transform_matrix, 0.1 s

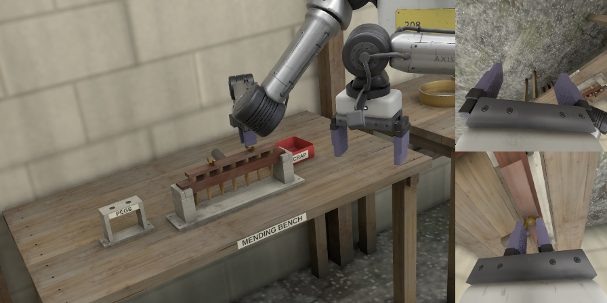R 22 -593 189, 0 0 -100, 55 83 0, 20. L 528 -1 452, 0 0 -100, 0 -100 0, 94. Base. Camera 1373 335 862, -74 -55 -39, -55 82 -13
right matrix: -0.834 0.552 -0.003 0.022 0.552 0.834 0.000 -0.593 0.003 -0.002 -1.000 0.189; gripper: 0.020
left matrix: 1.000 0.000 -0.001 0.528 0.000 -1.000 0.000 -0.001 -0.001 0.000 -1.000 0.452; gripper: 0.094
base: 0.000 0.000 0.000

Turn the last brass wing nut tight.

right matrix: -0.999 0.045 0.001 0.021 0.045 0.999 0.000 -0.593 -0.001 0.000 -1.000 0.188
left matrix: 1.000 0.000 0.000 0.528 0.000 -1.000 -0.001 0.000 0.000 0.001 -1.000 0.452
